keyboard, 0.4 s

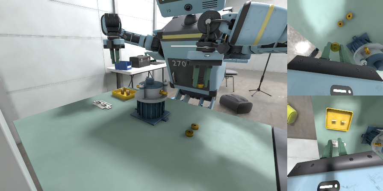R -164 90 780, 0 100 1, 92 0 -39, 18. L 219 143 493, -1 100 0, -100 -1 5, 28. Base. Camera 311, 0 36 93, 100 1 0

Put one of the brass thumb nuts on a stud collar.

L> a53 r36 w31 e2 x5
